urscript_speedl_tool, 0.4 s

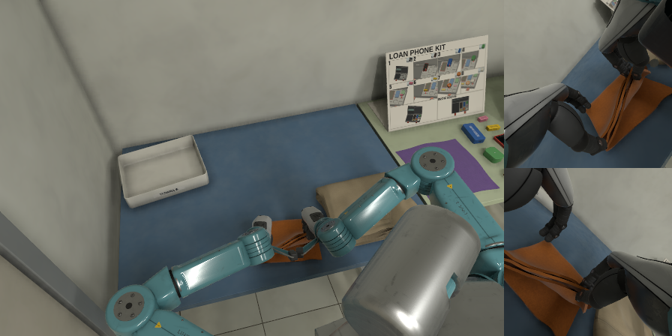R 115 903 546, -3 99 14, -19 -14 97, 2, tips 17 32 125, 22 48 125, 5 50 126. L -12 890 509, 1 100 7, -2 7 -100, 65, tips 15 -7 124, 21 -87 125, 4 -87 126. Base. Camera 1781, -4 75 66, 100 6 0

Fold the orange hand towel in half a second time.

speedl(in_tool([0.005, -0.009, -0.021, -0.21, -0.01, -0.01]), a=5) # right
rq_move(255) # right
set_thumb([0.000, 0.000, 0.000]) # right
set_index([0.000, 0.000, 0.000]) # right
set_middle([0.000, 0.000, 0.000]) # right
speedl(in_tool([0.000, 0.000, 0.000, 0.00, 0.00, 0.00]), a=5) # left
rq_move(82) # left
set_thumb([0.000, 0.000, 0.000]) # left
set_index([0.000, 0.000, 0.000]) # left
set_middle([0.000, 0.000, 0.000]) # left
set_base([0.000, 0.000, 0.000])
